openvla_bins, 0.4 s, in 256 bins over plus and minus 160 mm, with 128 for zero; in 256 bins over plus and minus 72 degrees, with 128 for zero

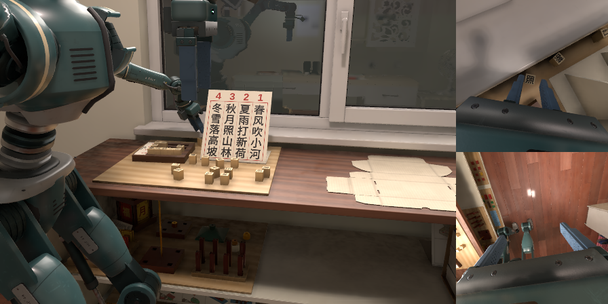R -46 -100 641, 0 96 29, -12 28 -95, 110. L -115 -93 1708, 38 75 54, 61 23 -76, 33. Base. Camera 478, 0 -96 -28

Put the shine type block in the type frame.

128 128 128 128 128 128 255 130 133 131 128 128 127 76 128 128 128
